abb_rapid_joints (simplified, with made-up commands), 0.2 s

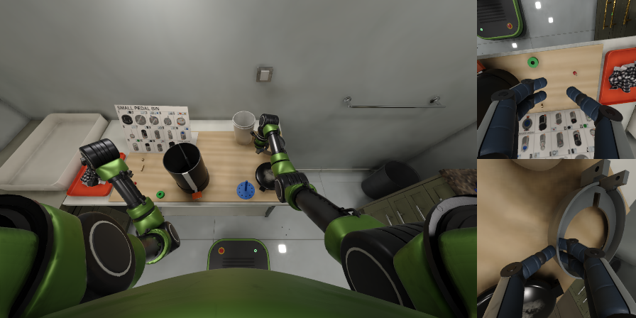R joints -7 34 60 17 -105 55, 668 -151 910, 24 -24 -94, 66 -67 34, 0, tips 0 -9 143, 12 5 146, -12 6 146. L joints 34 7 128 -27 -98 -148, 402 502 1081, 5 5 -100, 21 98 6, 30, tips 0 24 145, 12 -23 146, -12 -23 147. Torso joints 711. Base. Head 0 58. Camera 105 1 1702, 53 0 -85, 0 -100 0
T_ROB_R: MoveAbsJ [-7.3,33.5,60.3,16.8,-105.4,55.4], v10, fine, tool0;
T_ROB_R: g_MoveTo 0.0;
T_ROB_R: Set_thumb [0.0,-9.1,143.0];
T_ROB_R: Set_index [11.5,5.3,146.3];
T_ROB_R: Set_middle [-11.5,5.9,145.5];
T_ROB_L: MoveAbsJ [34.4,7.1,127.8,-27.3,-98.0,-148.4], v10, fine, tool0;
T_ROB_L: g_MoveTo 29.9;
T_ROB_L: Set_thumb [0.0,24.3,145.4];
T_ROB_L: Set_index [11.5,-22.8,146.5];
T_ROB_L: Set_middle [-11.5,-22.5,146.5];
Set_torso [710.8];
Set_base [0.0,0.0,0.0];
Set_head [0.0,58.0];

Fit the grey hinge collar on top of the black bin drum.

T_ROB_R: MoveAbsJ [-7.3,29.5,76.4,18.3,-110.2,60.4], v400, fine, tool0;
T_ROB_R: Set_thumb [0.0,16.1,128.6];
T_ROB_R: Set_index [11.5,-18.0,132.9];
T_ROB_R: Set_middle [-11.5,-14.7,133.4];
T_ROB_L: MoveAbsJ [34.6,7.0,128.0,-27.1,-98.0,-148.5], v10, fine, tool0;
T_ROB_L: g_MoveTo 30.3;
T_ROB_L: Set_thumb [0.0,24.2,145.4];
T_ROB_L: Set_index [11.5,-24.0,146.1];
T_ROB_L: Set_middle [-11.5,-23.0,146.6];
Set_base [-0.1,0.0,0.0];
